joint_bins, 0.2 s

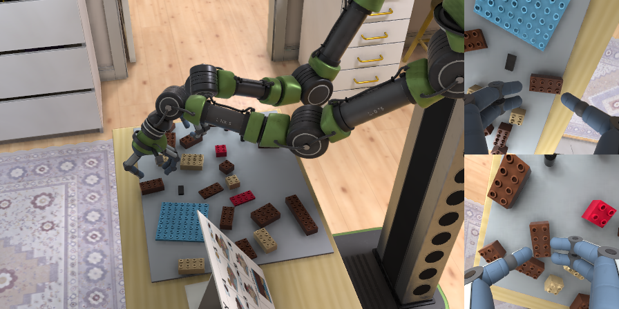R joints -11 20 94 -38 -97 -119, 603 -192 49, 0 -1 -100, -49 87 0, 24, tips 0 -21 130, 12 20 130, -12 20 130. L joints -23 43 58 -22 -68 -145, 729 -15 69, -1 1 -100, 99 17 -1, 52, tips 0 35 132, 12 -34 133, -12 -34 133. Torso joints 627. Base. Camera 733 1135 1200, -14 -72 -68, -98 19 0

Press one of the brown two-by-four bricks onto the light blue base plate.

128 128 128 128 128 128 48 128 128 128 128 128 128 128 128 128 129 128 120 129 136 130 105 128 128 128 128 128 128 128 128 128 128 128 128 128
